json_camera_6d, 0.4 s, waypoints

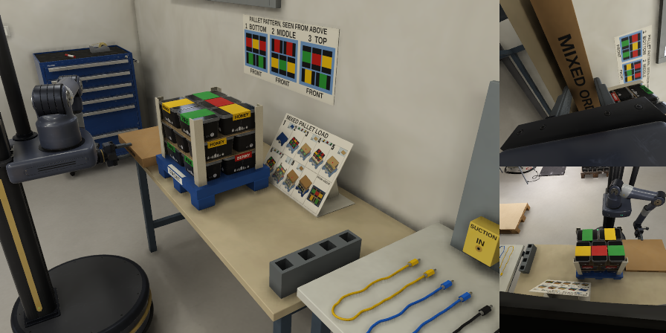R -589 -82 2002, 84 -24 48, -1 -90 -44, 44. Base. Camera 841, -2 -90 -44
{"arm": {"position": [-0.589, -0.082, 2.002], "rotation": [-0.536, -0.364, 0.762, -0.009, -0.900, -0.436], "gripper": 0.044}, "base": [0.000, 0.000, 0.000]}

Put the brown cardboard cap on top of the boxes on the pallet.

{"arm": {"position": [-0.577, -0.227, 1.954], "rotation": [-0.534, -0.365, 0.763, -0.015, -0.898, -0.440], "gripper": 0.035}, "base": [0.000, 0.000, 0.000]}
